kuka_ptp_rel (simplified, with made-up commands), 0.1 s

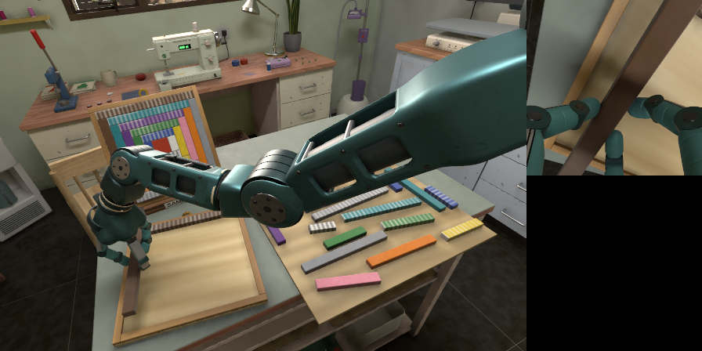R joints -29 44 52 25 -64 139, 571 316 81, 0 0 -100, -43 -91 0, 31, tips 0 -24 152, 20 12 152, -20 12 151. Torso joints 710. Base. Camera 73 330 583, 64 -48 -60, -64 -76 -7

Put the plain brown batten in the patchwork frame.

PTP_REL {A1 -0.03, A2 0.11, A3 -0.70, A4 0.11, A5 0.54, A6 -0.25}
GRIP(15.9)
